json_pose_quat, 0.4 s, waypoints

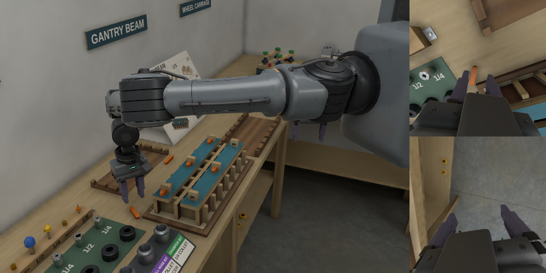R 533 -196 855, 0 0 -100, -43 -90 0, 94. L 406 560 905, 0 0 -100, 10 -99 0, 38. Base. Camera -483 755 1551, 80 -39 -46, -44 -90 -1
{"right": {"position": [0.533, -0.196, 0.855], "rotation": [0.000, 0.975, -0.223, 0.000], "gripper": 0.094}, "left": {"position": [0.406, 0.560, 0.905], "rotation": [0.001, 0.999, 0.051, 0.001], "gripper": 0.038}, "base": [0.000, 0.000, 0.000]}

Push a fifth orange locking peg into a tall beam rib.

{"left": {"position": [0.407, 0.564, 0.864], "rotation": [-0.002, 0.999, 0.051, -0.002]}}
